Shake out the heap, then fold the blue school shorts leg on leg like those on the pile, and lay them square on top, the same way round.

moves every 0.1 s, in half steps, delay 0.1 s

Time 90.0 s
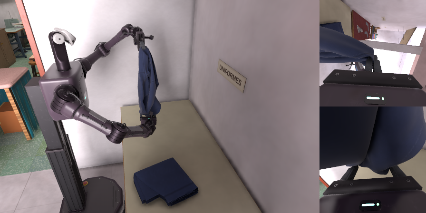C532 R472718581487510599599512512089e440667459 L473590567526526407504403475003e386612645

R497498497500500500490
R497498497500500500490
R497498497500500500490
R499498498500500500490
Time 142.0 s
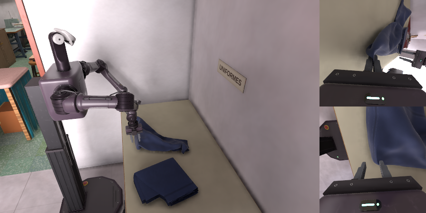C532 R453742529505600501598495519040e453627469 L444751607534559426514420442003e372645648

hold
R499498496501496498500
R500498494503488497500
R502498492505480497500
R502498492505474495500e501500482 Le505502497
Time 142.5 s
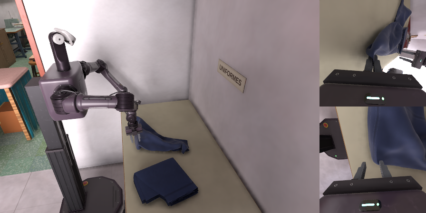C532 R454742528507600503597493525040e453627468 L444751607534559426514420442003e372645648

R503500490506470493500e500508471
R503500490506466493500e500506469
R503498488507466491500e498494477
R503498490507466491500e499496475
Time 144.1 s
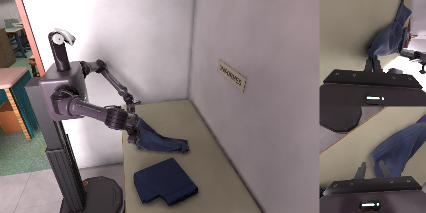C532 R456742522509594532523467591040e447631440 L444751606534559426514420442003e372645648

R500498494508466492500
R500498492506464493500
R500498494507464491500e490510483
R500498494507466491500e486518475
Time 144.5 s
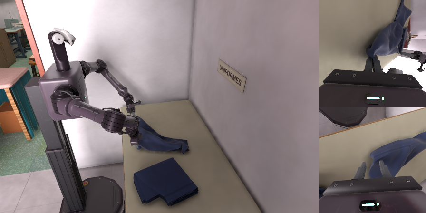C532 R457741522505592540492461592040e444633433 L444751607534559426514420442003e372645648

R500500494510468488500
R501500496511470482500
R501500496512472480500e486510477
R503500497512472480500e482518474
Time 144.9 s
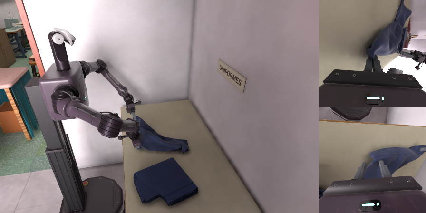C532 R457741521505588546469457585040e442634430 L444751606534559426514420442003e372645648

R502504494512472480500
R502504494512472480500
R501504496512472480500e487514486
R501506496514472481500
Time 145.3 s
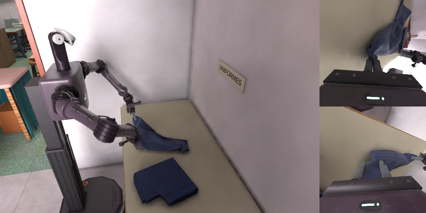C532 R458742520506583555445457572040e439637425 L444751606534559426514420442003e372645648

R501508496514472481500e489514489
R501510496512472480500e491516493
R501510498512472480500e496512499
R498510499512472480500e498512501
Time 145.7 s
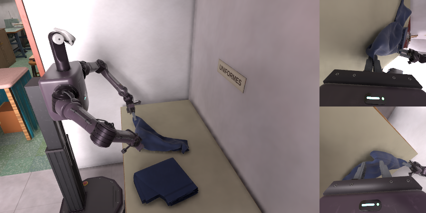C532 R459745520505577564426460554040e436640422 L444751606534559426514420442003e372645648

R499510498512470479500e492520498
R499512496512472480500e492522498
R499512496512472480500e500516506
R499514498512472480500e507510512
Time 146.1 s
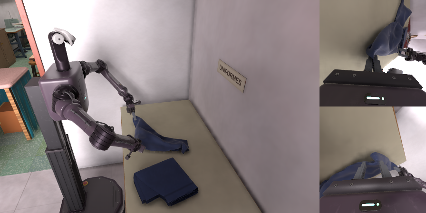C532 R459747520502570571410469532040e434644421 L444751606534559426514420442003e372645648

R499514498514472481500
R499514498514472481500
R499514498512472480500e499520510
R496514499512472480500e499524512
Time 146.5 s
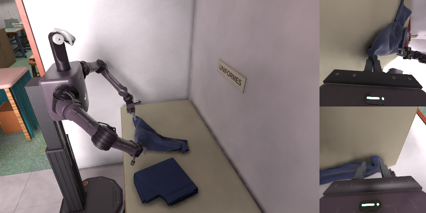C532 R459751519495563577402482509040e436646424 L444751607534559426514420442003e372645648

R497516497512472480500
R499514498511474482500
R498512499508480486500
R496508499505486489500
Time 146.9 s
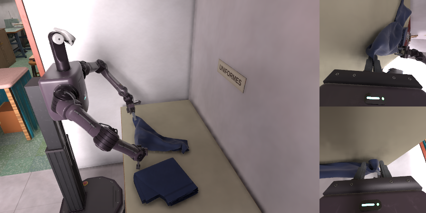C532 R459754519487558581401497486040e436651428 L444751606534559426514420442003e372645648

R497504497504490495500
hold
R498498499501500498500
hold
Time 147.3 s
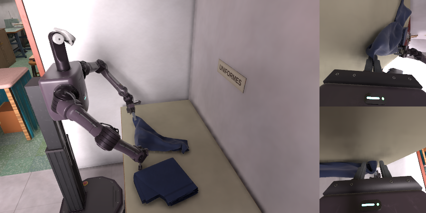C532 R458755519485557581402500482040e437651429 L444751606534559426514420442003e372645648

hold
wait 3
R500500500
hold
hold
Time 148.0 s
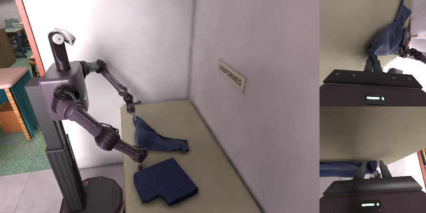C532 R459755520485557581402500482040e437651429 L444751606534559426514420442003e372645648

hold
R498500501
R497502503
R496504505
R498506508
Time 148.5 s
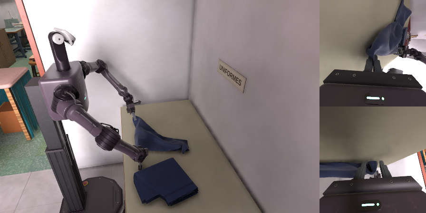C532 R458756520485557581402500482040e437652429 L444751606534559426514420442003e372645648

R497506510
R496504507
R496502507499500502500
R495502509
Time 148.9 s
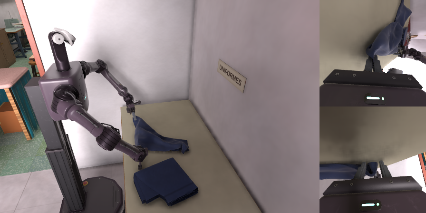C532 R458757522485557581402500482040e437653431 L444751607534559426514420442003e372645648

R495502509
R495502509
R495500511
R499500498
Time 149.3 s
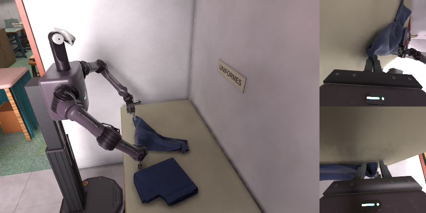C532 R458757524485557581402500482040e438654432 L444751606534559426514420442003e372645648

hold
hold
hold
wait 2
R498500499
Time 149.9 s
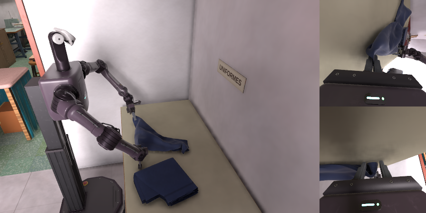C532 R458757524485557581402499482040e438654432 L444751607534559426514420442003e372645648

R496498505499500498500
R494496513
R494496521
R494496521
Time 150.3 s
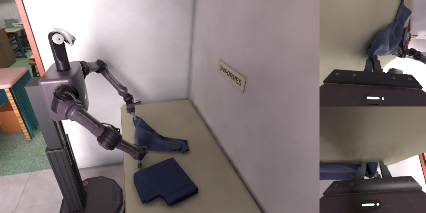C532 R457757527485557581402500482040e438654433 L444751606534559426514420442003e372645648

R492498523
R494498521
R495498517
R496498515
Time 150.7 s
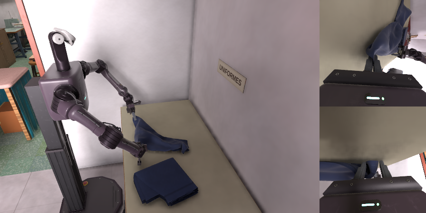C532 R456757532485557580402500482040e439655435 L444751607534559426514420442003e372645648

R495498511
R499498504
hold
hold
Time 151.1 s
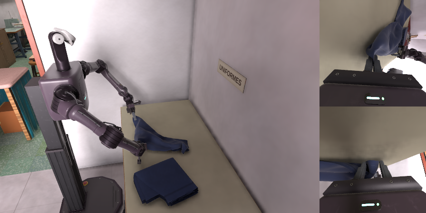C532 R456757533485557581402500482040e439655436 L444751607534559426514420442003e372645648

hold
R498498499500500500490
R498498499500500500490
R499498498500500500490
R499500498
R499500498501500498490
R498498499501500498490
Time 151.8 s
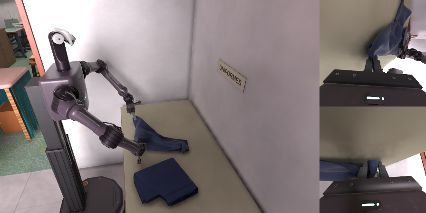C532 R456757533485558580402500482030e439655436 L444751607534559426514420442003e372645648

R497498497500500500490
R499498498500500500490
hold
R498500499500500500490
